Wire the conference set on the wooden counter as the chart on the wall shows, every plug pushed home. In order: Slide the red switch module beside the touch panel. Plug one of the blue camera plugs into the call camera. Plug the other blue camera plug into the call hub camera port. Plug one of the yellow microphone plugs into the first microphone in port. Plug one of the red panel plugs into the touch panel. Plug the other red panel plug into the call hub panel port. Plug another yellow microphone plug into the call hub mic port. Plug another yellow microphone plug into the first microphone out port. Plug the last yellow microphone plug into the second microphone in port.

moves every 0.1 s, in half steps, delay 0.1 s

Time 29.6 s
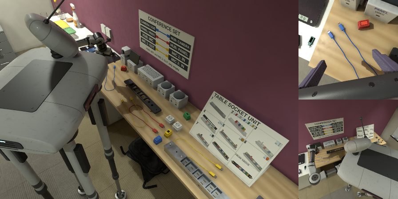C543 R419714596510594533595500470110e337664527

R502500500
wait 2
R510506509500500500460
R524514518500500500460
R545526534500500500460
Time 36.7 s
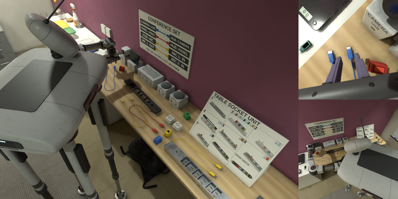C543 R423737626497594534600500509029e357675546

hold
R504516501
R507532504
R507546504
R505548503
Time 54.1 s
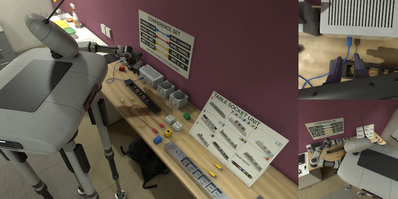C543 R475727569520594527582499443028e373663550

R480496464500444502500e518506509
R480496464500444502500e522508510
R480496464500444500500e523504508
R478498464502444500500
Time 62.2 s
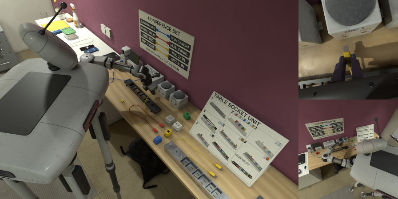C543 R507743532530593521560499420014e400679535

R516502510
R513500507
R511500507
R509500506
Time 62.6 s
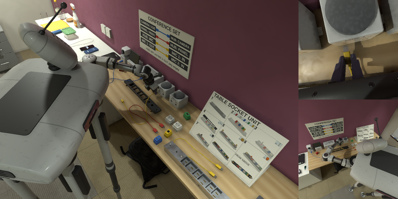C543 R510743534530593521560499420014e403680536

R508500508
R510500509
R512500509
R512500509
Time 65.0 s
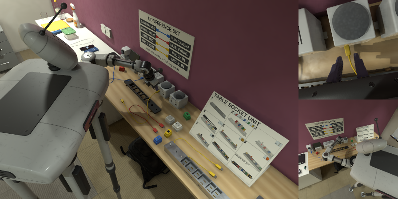C543 R510733533531593521559499419028e403676535

R481470436500538502500e476486496
R489484419500548500500e486500499
R495498408500554502500e500510502
R500504405500556502500e509516504
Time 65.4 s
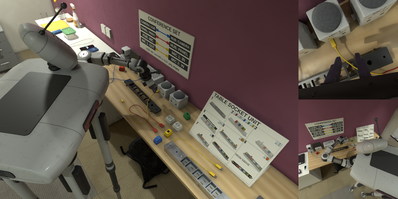C543 R506727519535593512534499406033e398673534

R503506404500558502500e515518506
R502506406500558500500e519518505
R502506408500558500500e526518504
R500506405500558502500e534518504
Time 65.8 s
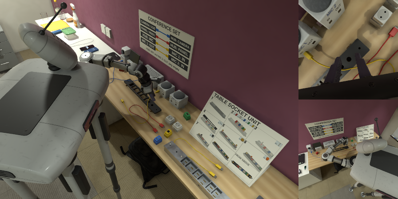C543 R507728500536593498494500400033e401676535

R500506407500556502500e538516503
R500508405500556502500
R502508406500556502500
R502510408500558500500
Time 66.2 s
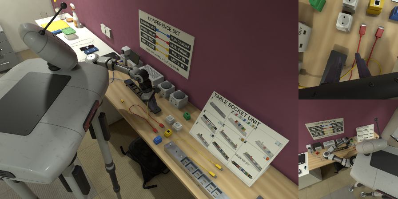C543 R507729481531594485456500410033e409679535

R502516408500556500500e563520495
R499522411500554500500e566516489
R499526418500546502500e562516490
R500528430500536500500e557514487
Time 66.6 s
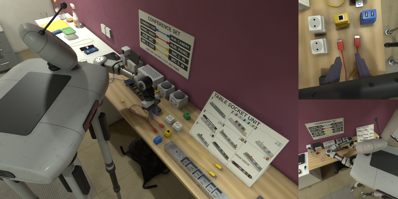C543 R507733462523594474425500434033e421683535

R500524449500520500500e542510490
R500518467500508500500
R499508485
hold
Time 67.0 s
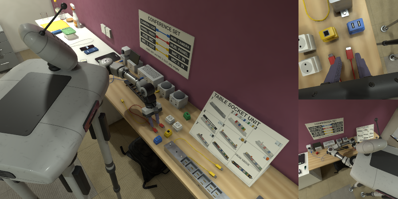C543 R507737453519594472417500444033e431685533

R500500500
hold
R500502500
R500516500500502500500
R500532500
R500544500500502500500
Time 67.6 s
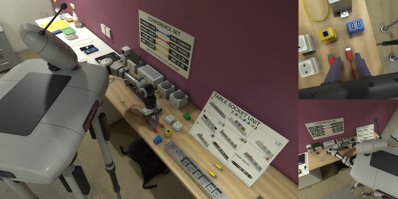C543 R507739453519594472417500445033e431686533

R500548500
R500540500
R500530500
R500514500
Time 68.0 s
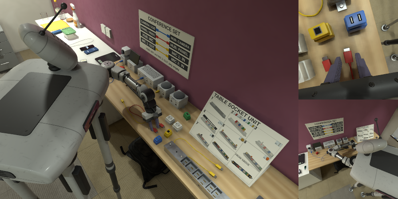C543 R507748453519594471416500445033e431691533

hold
hold
R500500500500500500467
Re500494500
hold
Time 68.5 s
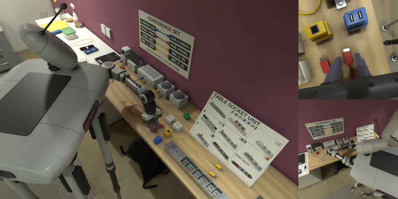C543 R507749453519594471416500445033e431692533

hold
hold
hold
hold
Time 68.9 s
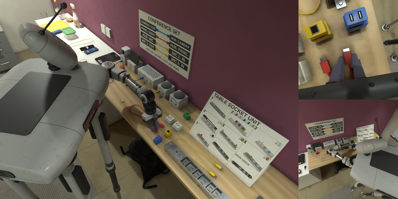C543 R507749453519594471416500445019e431692533

hold
R499486504
R498468510
R493444519500498500500
R488424532500496500500e465464508
R481410551500490500500e444456511
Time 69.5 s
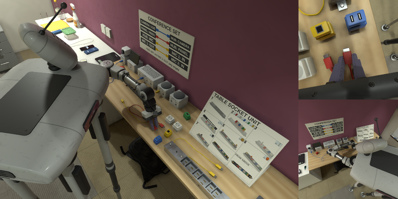C543 R507743454519594472417500445019e429689533

R473406568500484500500e427458511
R463418584500480502500e411472511
R455434594500476502500e395480509
R442462601500476502500e379496506
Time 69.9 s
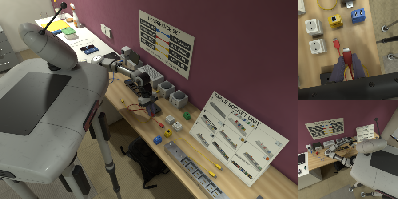C543 R501725467522594474422500437019e415681535

R431482605500476500500e375510496
R427498604500476500500e373520490
R426504603500476500500e377524480
R426508603500476502500e383524474
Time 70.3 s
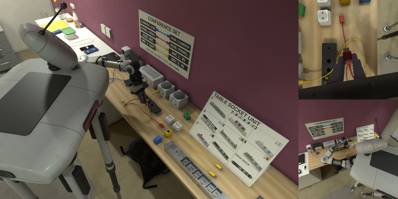C543 R488720488527594477435500424019e390683535

R426508603500476502500e393524468
R426508603501476502500e402520464
R425508605502476500500e409520459
R426508603502476500500e420516458
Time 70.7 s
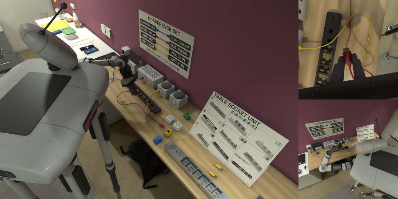C543 R473721509530594482448500414019e368688528

R426508603500476500500e432514459
R426508603500476502500
R426506603500476502500
R426508603502476500500
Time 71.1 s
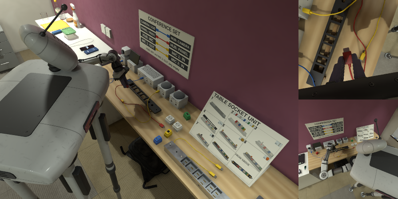C543 R457723530532594487463499407019e353691519

R425508605502476500500e462504470
R425508605502476500500
R426508603501476502500
R426510603501476502500
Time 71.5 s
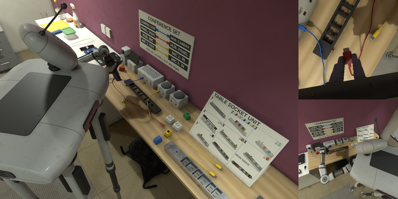C543 R442724552534594493480500402019e345693513

R426508603500476500500e490496491
R426506603500474500500
R427506604502474500500
R427506604501476502500
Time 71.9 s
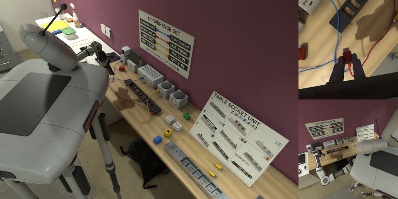C543 R426726573535594498497499400019e343694512

R427508604501476502500e517490516
R427508604502476500500e522490520
R430506602502476500500e527490523
R439508590502476500500
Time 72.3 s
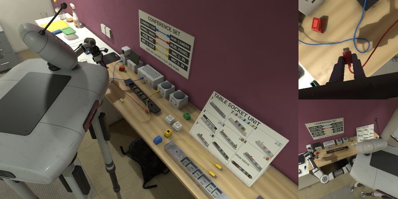C543 R411727594534594504514499401019e347693515

R453506577501476502500
R482504557501474502500
R515502539502474500500
R557502512502476500500
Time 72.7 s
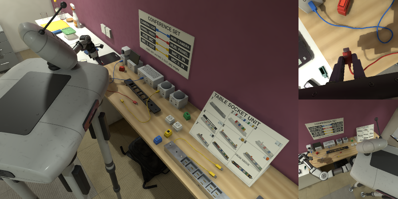C543 R401729609532594510531499405019e353692520

R583504489502476500500e509492506
R607504475500476500500e509490504
R617502469500476500500e518492511
R623506468500478500500e532496520
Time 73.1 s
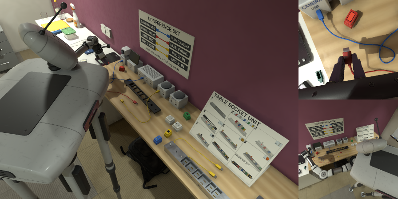C543 R416730609530594516547500412019e355690521

R616512473500480500500e538498522
R594528486500486500500e540508522
R570536499500492498500e536516521
R544534506500496498500e527516515
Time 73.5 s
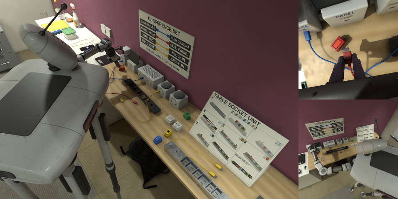C543 R439732604527594520558500419019e363691526

R523532506e517514508
R509514506
hold
R500500500
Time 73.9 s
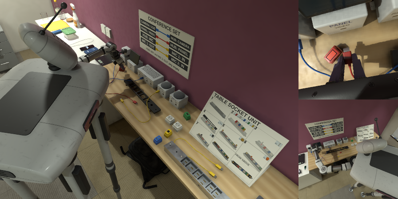C543 R445738605527594520560500420019e367693528

hold
hold
R507500504500500502500
R515500508497500503500
R524502512496500507500
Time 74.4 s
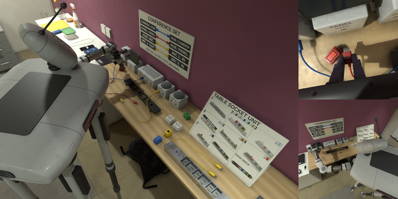C543 R446738606527594520560500420019e367693528

R527502517496500507500
R528502519494500507500
R526504519494500507500
R521508515497500505500
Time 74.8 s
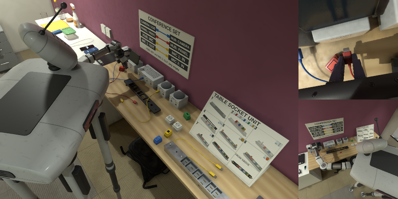C543 R451739609522596516560499420019e377691532

R514514512
R508514508
R505514503
R504508501
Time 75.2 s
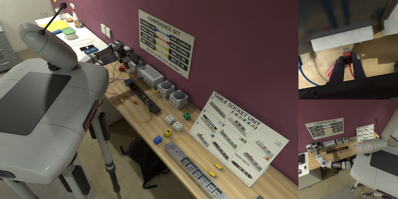C543 R454741611521597515560500420019e383692534

R503504503
R505502503
R507502504502500499500
R507502506505500495500
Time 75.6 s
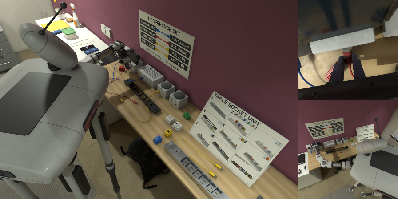C543 R455742612521597515560500420019e384692534

R507500506506500491500
R510502509507500489500
R512502509506500491500
hold
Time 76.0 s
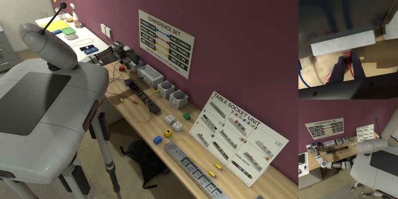C543 R456743613525595519560500420019e382694533

hold
hold
R514500510
R519500513
R519502513
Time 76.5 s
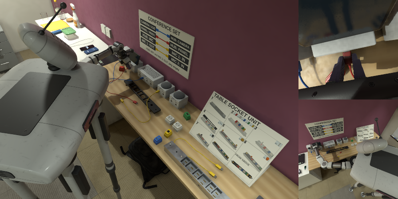C543 R457743613526595519560500420019e382695533

hold
R507500506
R503500503
R504500501
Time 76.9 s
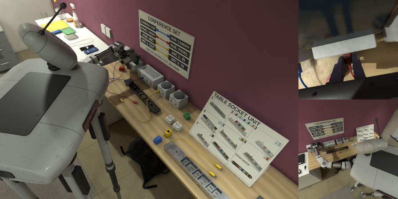C543 R457743614526595519560500420019e383695534

R504500501
Re498494500
hold
hold
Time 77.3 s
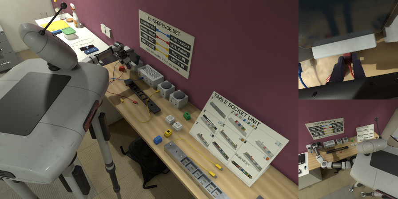C543 R457743614526594520560500420019e382694533

R504500501500500498513
hold
hold
hold
R500498500
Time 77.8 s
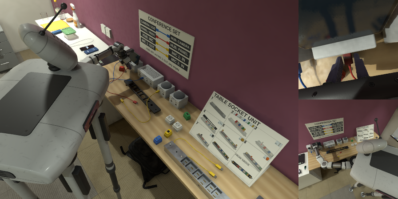C543 R458743614527594520560500420032e382694533

R495486497
R489472493
R479450485500502500500
R471434476500504500500
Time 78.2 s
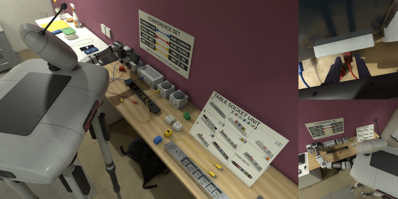C543 R457740613527594520560500420032e381693533

R472436462500512500500e456470485
R482452448500522500500e455474483
R498472421500536500500
R515490395498546500500
